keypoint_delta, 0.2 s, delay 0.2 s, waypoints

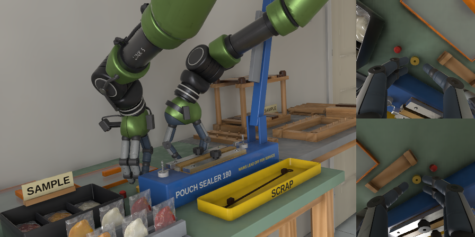R 5 252 894, 4 100 -3, 98 -4 20, 28, tips 0 -23 145, 12 22 146, -12 22 146. L -106 253 795, -1 100 -3, 32 3 95, 29, tips 0 24 146, 12 -22 147, -12 -23 146. Base. Camera 292, -1 17 99, 100 9 0

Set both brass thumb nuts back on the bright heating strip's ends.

R502516500496500499504500501t500500501i500500500m500500500 L500516500501500504499500496t500500500i500500500m500500500 B500500500
